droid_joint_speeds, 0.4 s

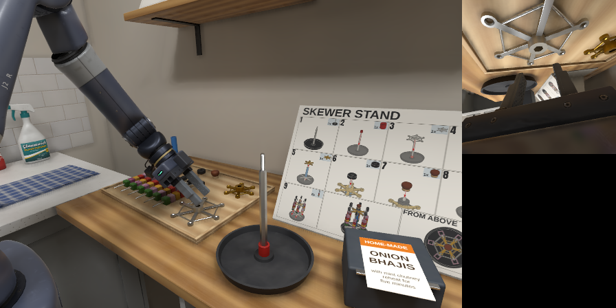R joints -14 41 103 -64 47 128, 507 -44 976, 29 -61 -74, 90 43 0, 46. Torso joints 579. Base. Camera 103 -505 1272, 72 63 -30, 64 -76 -5

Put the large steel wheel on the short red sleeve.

[-0.08, 0.02, 0.03, -0.07, -0.07, 0.02, 0.58, 0.000, 0.000, 0.000, 0.000]
